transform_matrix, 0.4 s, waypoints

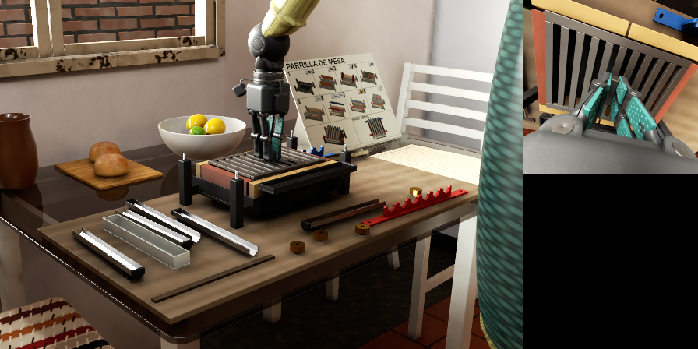R 792 -280 147, -1 0 -100, -13 -99 0, 12. Base. Camera -75 756 515, 62 -73 -30, -76 -65 2
matrix: 0.992 -0.126 -0.009 0.792 -0.126 -0.992 0.001 -0.280 -0.009 0.000 -1.000 0.147; gripper: 0.012
base: 0.000 0.000 0.000

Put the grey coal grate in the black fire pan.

matrix: 0.992 -0.126 -0.009 0.792 -0.126 -0.992 0.001 -0.280 -0.009 0.000 -1.000 0.117; gripper: 0.000
